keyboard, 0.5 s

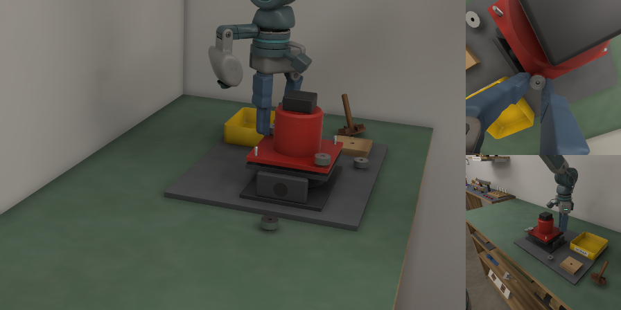R 74 402 1186, 0 100 -1, -89 -1 -46, 24. Camera 488, 1 36 93, 100 -4 0

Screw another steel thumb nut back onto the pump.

> d3 w9 e39 z10
